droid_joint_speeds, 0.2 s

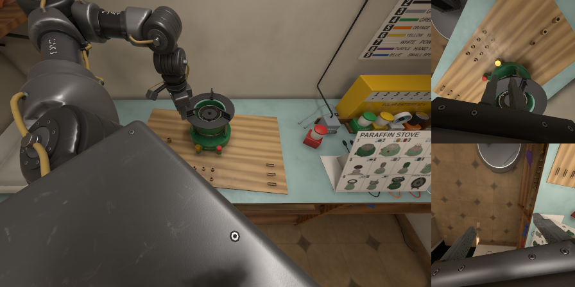R joints 134 43 -113 138 -72 26 -148, 375 -274 444, 0 0 -100, 48 88 0, 110. L joints 116 76 -118 132 -84 2 122, 348 455 308, 0 1 -100, 38 93 1, 22. Torso joints 892. Base. Head 43 56. Camera 102 50 777, 41 39 -83, 69 -73 0

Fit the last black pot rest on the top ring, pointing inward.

[-0.01, -0.01, 0.00, -0.01, 0.00, 0.00, 0.00, 0.00, 0.18, 0.02, -0.17, 0.47, 0.04, -0.02, 0.43, 0.80, 0.001, 0.000, 0.000, 0.00, 0.00, 0.00]
